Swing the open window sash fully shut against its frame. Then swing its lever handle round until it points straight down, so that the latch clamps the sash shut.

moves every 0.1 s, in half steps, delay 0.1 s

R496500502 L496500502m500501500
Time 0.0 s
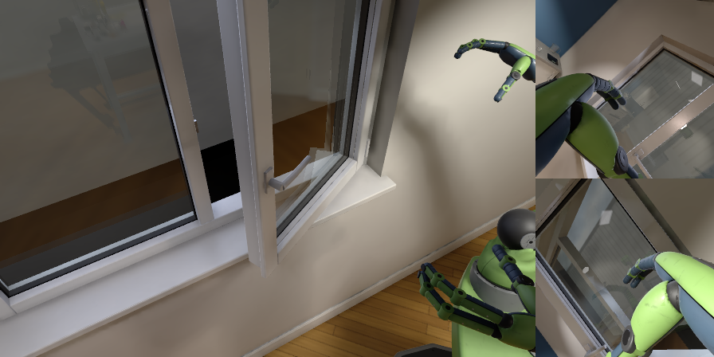C545 R616628459410514458456462581118t515472641i523610644m506610644e752682433 L566628332460507591591517538118t515527641i523390644m506390644e679677244

L493504508504502498500t500495502i500506500m500506500
L488510520510506493500t500489502i500512500m500512500
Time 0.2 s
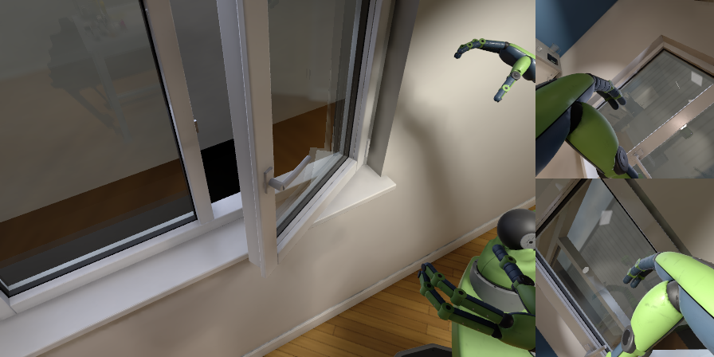C545 R616628459410514458456462581118t515472641i523610644m506610644e752682433 L566628333460507591591517538118t515527641i523390644m506390644e679677244

L478520540520510487500t500489502i500512500m500512500
L468528559528516481500t500492503i500512500m500512500
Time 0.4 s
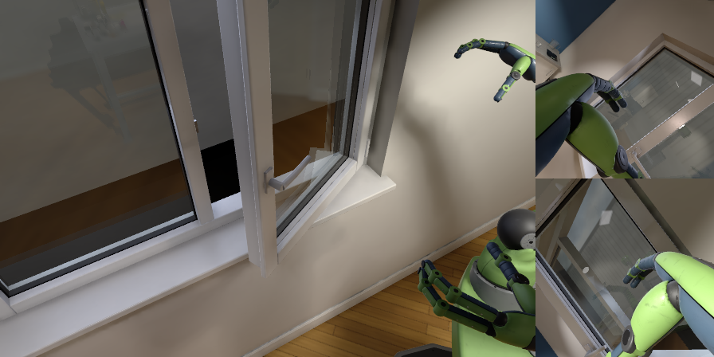C545 R616628459410514458456462581118t515472641i523610644m506610644e752682433 L565629335462505593592513537106t515519643i523399644m506399644e678676244

L458540580537518476500t500490500i500512500m500512500
L453548596544520471500i500512500m500512500
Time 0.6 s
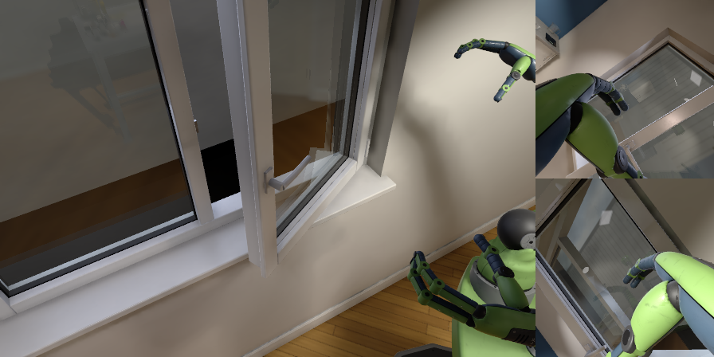C545 R616628459410514458456462581118t515472641i523610644m506610644e752682433 L563631340467498594594504533095t515516645i523406644m506406644e677673246

L450556609546520467500t500495498i500512500m500512500
R498500501 L452556612547518465500t500495500i500512500m500512500
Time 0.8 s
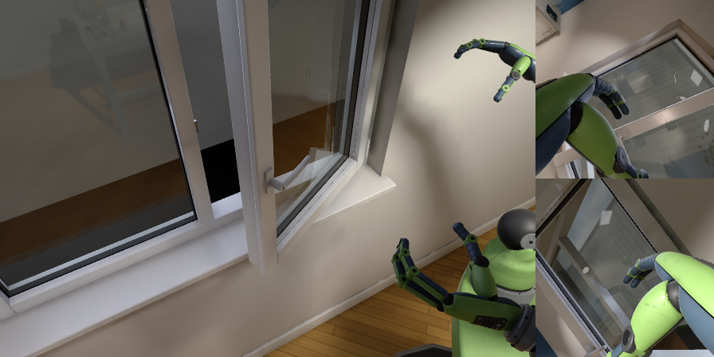C545 R616628459410514458456462581118t515472641i523610644m506610644e752682433 L559635350473487595596491526079t515508644i523414644m506414644e674667249

L452558612544514464500t500493499i500506500m500506500
L454558611543510462500t500491499i500505500m500505500
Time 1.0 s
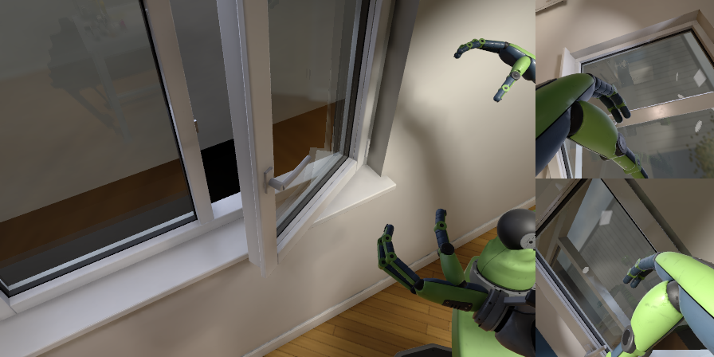C545 R616628459410514458456462581118t515472641i523610644m506610644e752682433 L555639360476476594596477518072t515508645i523421644m506421644e669660254

L456560612541506461500t500493500i500503500m500503500
L458560611538504460500t500491501i500503500m500503500e429426597
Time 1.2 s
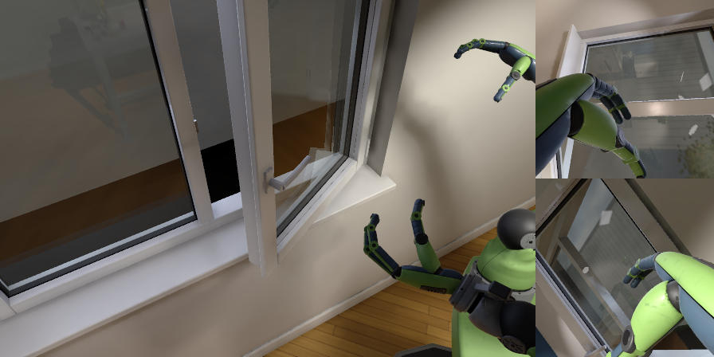C545 R616628459410514458456462581118t515472641i523610644m506610644e752682433 L551644370475466591592463511064t515503644i523423644m506423644e663652262

L460560610534500458500t500497501i500503500m500502500e423436596
L461560612533496454500t500491502i499508498m500504499
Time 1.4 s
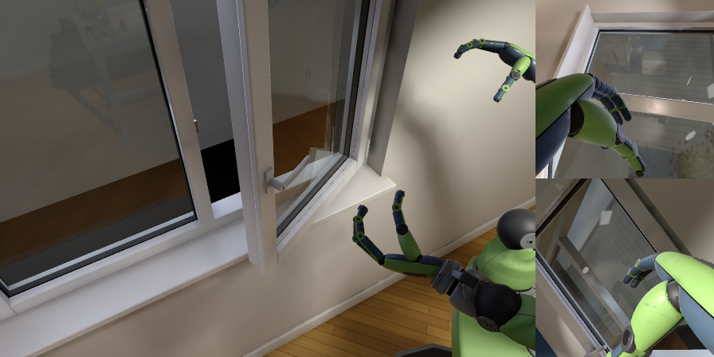C545 R616628459410514458456462581118t515472641i523610644m506610644e752682433 L547649380472459587587451505057t515497645i523425644m506425644e657645271

L465556608529492451500t500496500i500500499m500501500
L470552599525490451500t500494501i500502500m500501500
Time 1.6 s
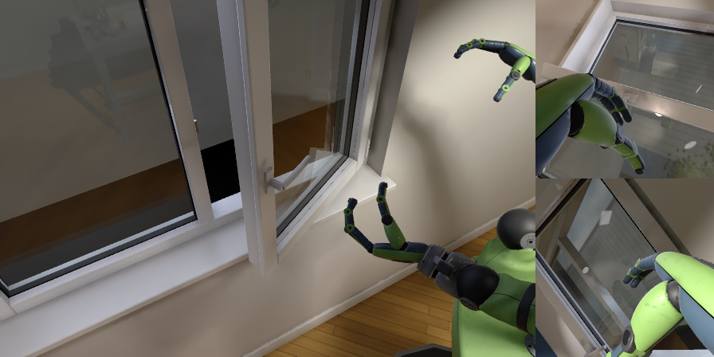C545 R616628459410514458456462581118t515472641i523610644m506610644e752682433 L543655390464455582579438501050t515494646i523430643m506427643e649639280

L475546587520488451500t500501499i501496501m500498500
L480536575515488454500
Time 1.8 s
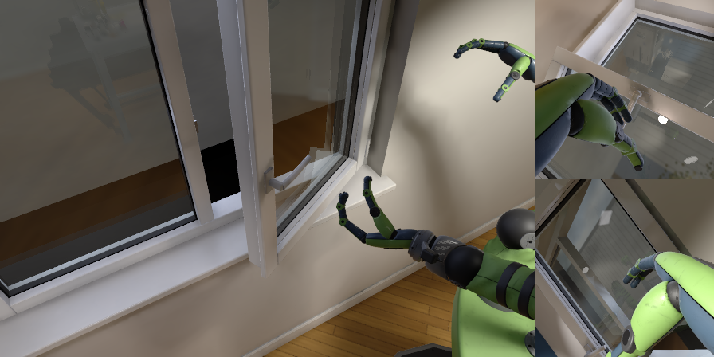C545 R616628459410514458456462581118t515472641i523610644m506610644e752682433 L539660401452456576566425498049t515491646i523428643m506427643e636635288

L484528565512486458500m500499500
L486524557509486457500
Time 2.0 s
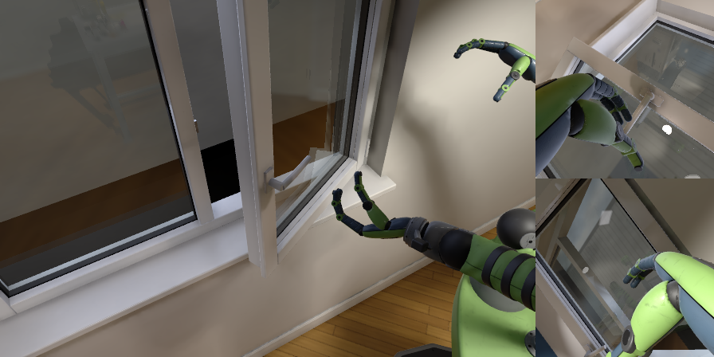C545 R616628459410514458456462581118t515472641i523610644m506610644e752682433 L537663406445459573558418497051t515492646i523426644m506426643e631635289

L485524555508482451500e331532504
L485524555505480444500
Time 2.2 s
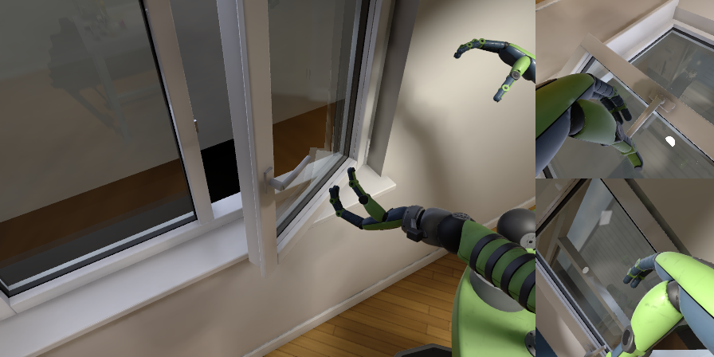C545 R616628459410514458456462581118t515472641i523610644m506610644e752682433 L535665411436465569546411497051t515492646i523426644m506426643e617636288

L492522549501480445500
L494516537500482453500
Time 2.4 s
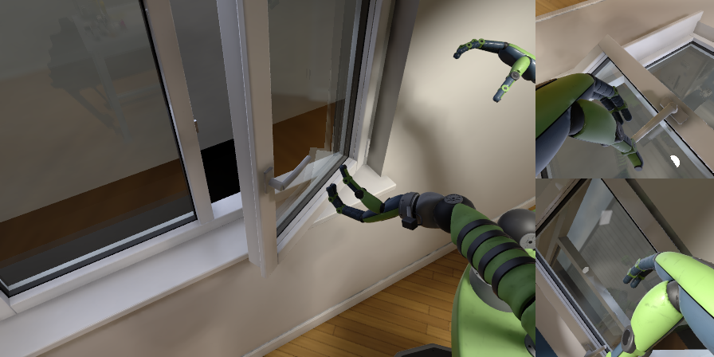C545 R616628459410514458456462581118t515472641i523610644m506610644e752682433 L534668415427476563530404498051t515492646i523426644m506426643e602640290

L498508523500486464500
L498502514499490476500
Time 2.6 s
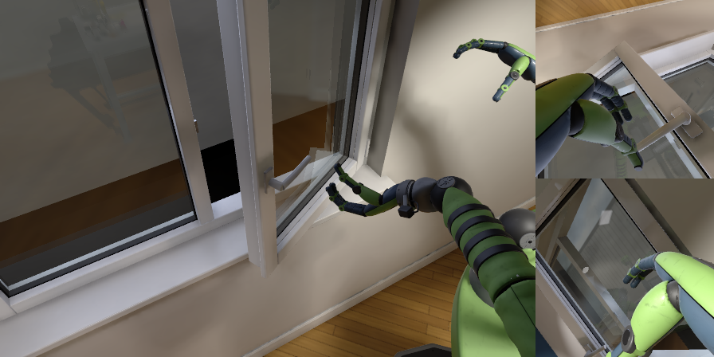C545 R616628459410514458456462581118t515472641i523610644m506610644e752682433 L533670418420487559515401500051t515492646i523426644m506426643e593642294

L500500504500496487500
hold
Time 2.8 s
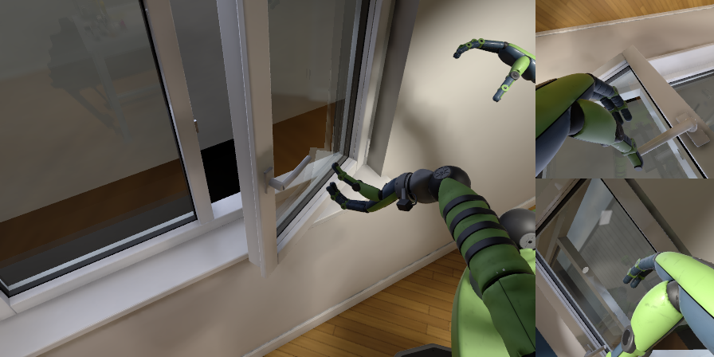C545 R616628459410514458456462581118t515472641i523610644m506610644e752682433 L533670420418494557508400501051t515492646i523426644m506426643e589644297

hold
L499498498500500500500
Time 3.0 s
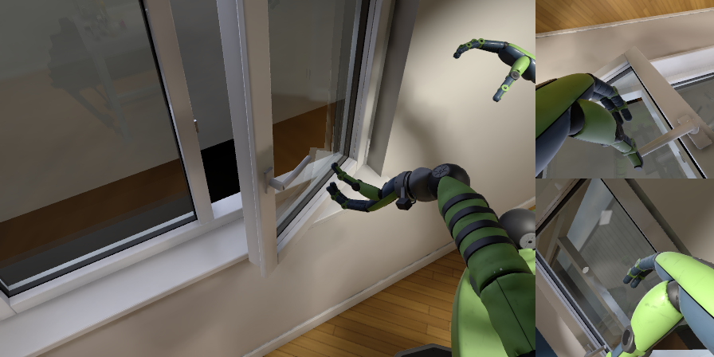C545 R616628459410514458456462581118t515472641i523610644m506610644e752682433 L533671420418494557507400500051t515492646i523426644m506426643e589644297

hold
hold
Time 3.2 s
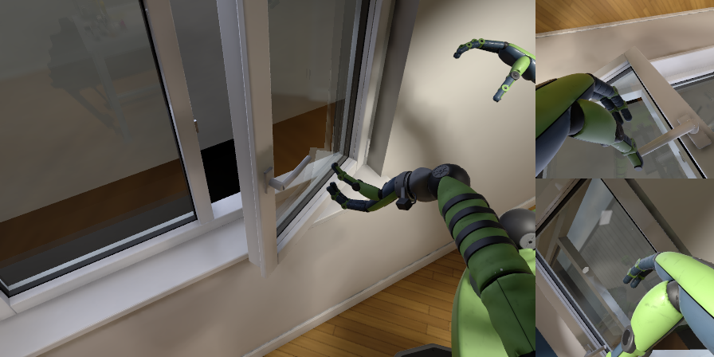C545 R616628459410514458456462581118t515472641i523610644m506610644e752682433 L533670420418495557507400500051t515492646i523426644m506426643e589644297

L485498510t500497500i500503500m500504500
L468498521t500496501i499502500m500501500
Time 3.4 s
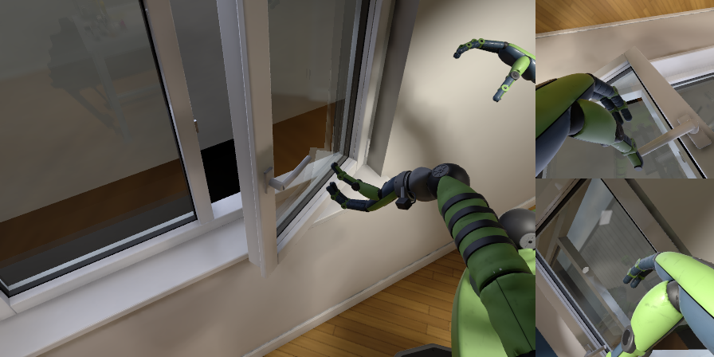C545 R616628459410514458456462581118t515472641i523610644m506610644e752682433 L532670420418495557507400500050t515492646i523427644m506427643e588644298

L447496536t500488502i499507499m500503500
L437496544t499496500i500504500m500504500
